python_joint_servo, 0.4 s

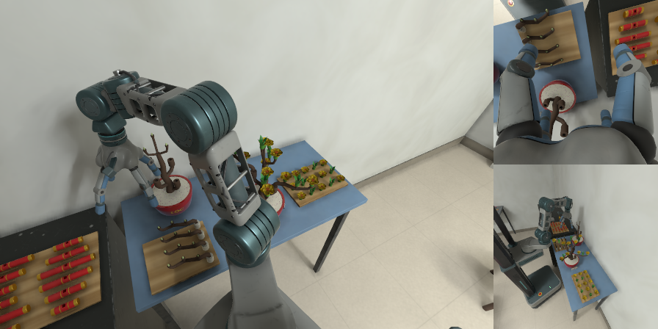R joints 35 -43 14 93 -27 74 21, 546 24 266, -6 12 -99, 97 23 -3, 160, tips 0 -93 158, 93 0 158, 0 93 158, -93 0 158. Torso joints 593. Base. Head -45 44. Camera -2 105 789, 51 -51 -69, -71 -71 0
arm.servo_j([0.606, -0.753, 0.238, 1.624, -0.469, 1.293, 0.370])
arm.gripper.move(0.160)
arm.move_thumb(0.000, -0.093, 0.158)
arm.move_index(0.093, 0.000, 0.158)
arm.move_middle(0.000, 0.093, 0.158)
arm.move_ring(-0.093, 0.000, 0.158)
torso.move(0.593)
base.move(0.000, 0.000, 0.000)
head.move(-0.787, 0.767)

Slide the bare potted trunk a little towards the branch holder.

arm.servo_j([0.538, -0.701, 0.405, 1.556, -0.288, 1.187, 0.677])
